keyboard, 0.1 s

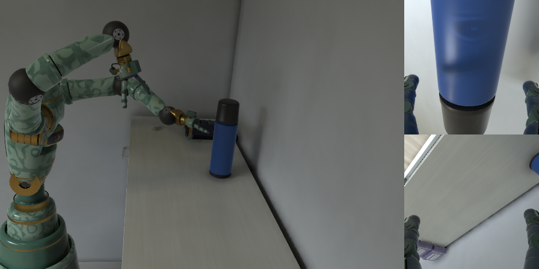R -142 344 1063, 35 94 -4, 52 -16 84, 83, tips 0 -50 96, 0 49 97. L 84 499 1300, 90 0 -44, 44 0 90, 83, tips 0 50 96, 0 -50 97. Camera 1567, 4 38 93, 100 -9 0

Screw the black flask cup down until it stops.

L> a15 f1 w7
